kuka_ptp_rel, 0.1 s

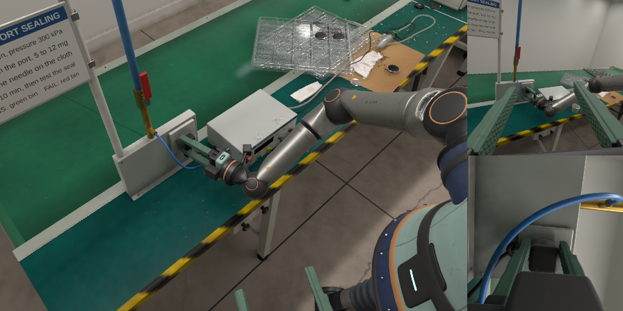R joints 39 47 -79 79 -42 -73 33, 581 -426 114, 84 -54 1, 0 1 100, 39. L joints 34 58 -20 130 -64 41 -15, 378 71 436, 25 -97 -7, -93 -25 26, 80. Torso joints 359. Camera 428 232 901, 2 -62 -78, -100 -4 1

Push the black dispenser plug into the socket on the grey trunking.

R: PTP_REL {A1 0.17, A2 0.13, A3 0.01, A4 -0.14, A5 0.27, A6 0.59, A7 -0.18}
R: GRIP(0.1)
L: PTP_REL {A1 0.07, A2 -0.06, A3 -0.08, A4 -0.07, A5 -0.05, A6 0.03, A7 0.02}
